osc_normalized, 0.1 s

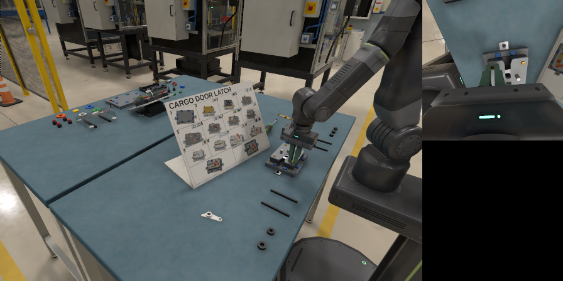R 316 146 61, 0 0 -100, 100 -6 0, 8. Base. Camera 141 887 553, 51 -69 -52, -80 -60 2

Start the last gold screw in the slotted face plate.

[0.000, 0.000, 0.000, -0.001, 0.000, -0.329, 1.00, 0.000, 0.000, 0.000]
